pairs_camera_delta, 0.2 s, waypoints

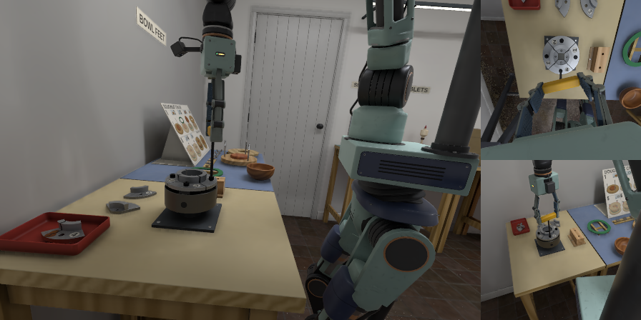R -61 -68 496, -7 97 23, -25 -24 94, 79. Base. Camera 268, 8 -97 -22

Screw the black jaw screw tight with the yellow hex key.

position x=+1 y=+1 z=+0 rotation rx=-0.1 ry=+0.0 rz=-0.1 grip=+25 | base forward=+0 left=+0 turn_left=+0.0
